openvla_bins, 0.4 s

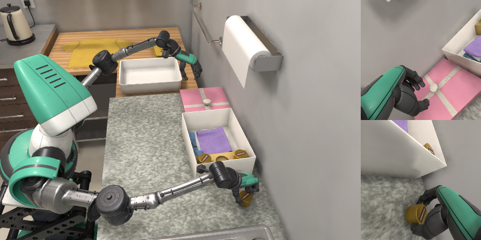R 233 274 1018, 28 85 45, 65 -51 56, 41, tips 15 16 124, 24 71 125, 6 72 125, -10 40 61, -21 40 55. L 50 -201 1344, 13 77 63, -99 5 14, 29, tips 15 -25 124, 21 -68 126, 4 -69 126, -13 -69 121, -28 -71 109. Base. Camera 890, 0 -77 -64

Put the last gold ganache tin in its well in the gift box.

128 121 122 128 128 128 70 128 123 129 128 131 128 128 130 128 128 129 127 128 129 126 128 128 128 128 128 128 74 128 128 128 128 128 128 128 128 128 128 128 128 128 128 128 128 128 128
